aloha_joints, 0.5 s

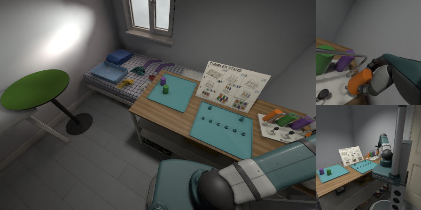R joints 61 55 63 15 0, 456 -673 154, 9 -16 -98, 48 -86 18, 43, tips 15 17 124, 24 76 125, 7 75 125. Torso joints 621. Base. Camera 13 187 765, 60 12 -79, 20 -98 0
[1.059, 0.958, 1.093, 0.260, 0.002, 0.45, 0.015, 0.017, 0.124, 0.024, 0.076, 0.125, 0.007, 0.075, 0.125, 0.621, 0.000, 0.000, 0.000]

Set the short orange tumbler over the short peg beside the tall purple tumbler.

[1.061, 0.973, 1.074, 0.257, 0.000, 0.30, 0.016, 0.028, 0.123, 0.024, 0.069, 0.125, 0.007, 0.070, 0.124, 0.621, 0.000, 0.000, 0.000]
